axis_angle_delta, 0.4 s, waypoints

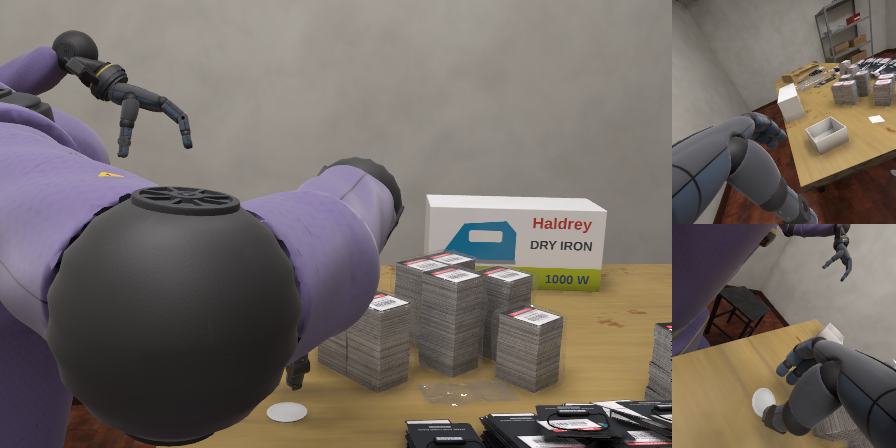R 355 -331 59, -1 5 -100, 43 90 4, 39, tips 17 13 105, 26 68 107, 7 68 107. L 568 183 213, -5 -34 -94, -79 59 -16, 83, tips 17 11 104, 26 -92 107, 7 -92 107. Camera -75 -767 326, 74 64 -21, 66 -75 1

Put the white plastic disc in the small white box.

right position: 0.0 0.5 -1.2; rotation: -0.33 -0.14 0.93 5.8; gripper: 3.9; thumb: 0.0 -0.1 0.1; index: 0.0 0.1 -0.1; middle: 0.0 0.0 0.0
left position: 0.0 0.1 -0.1; thumb: 0.0 0.0 0.0; index: 0.0 0.0 0.0; middle: 0.0 0.0 -0.1
